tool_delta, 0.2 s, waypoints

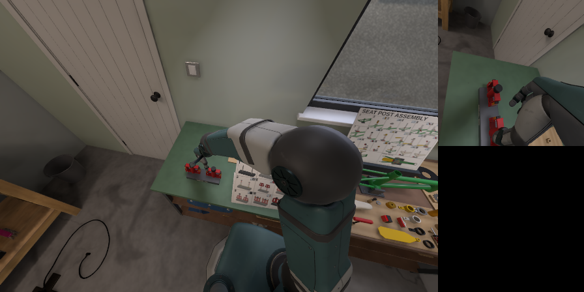R -78 624 373, 11 98 -18, -53 21 82, 35, tips 15 13 125, 15 81 125, 6 43 75. Base. Head 25 52. Camera 858, 0 79 62, 100 0 0

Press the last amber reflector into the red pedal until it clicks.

done
